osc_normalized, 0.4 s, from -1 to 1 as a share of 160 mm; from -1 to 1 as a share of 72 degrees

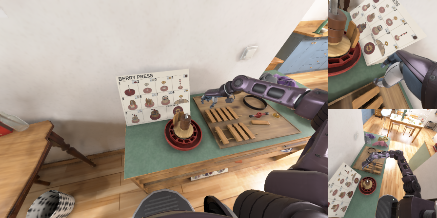R 514 -339 943, 0 1 -100, 79 62 1, 23, tips 13 15 104, 12 64 105, 5 37 62, -8 34 56, -17 33 50. Base. Camera 129 -18 1380, 67 -13 -74, -19 -98 0

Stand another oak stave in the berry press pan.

[0.064, -0.379, -0.121, 0.071, 0.029, -0.451, 0.43, 0.000, 0.000, 0.000, 0.000, 0.000, 0.000, 0.000, 0.000, 0.000, 0.000, 0.000, 0.000, 0.000, 0.000, 0.000, 0.000, 0.000, 0.000]
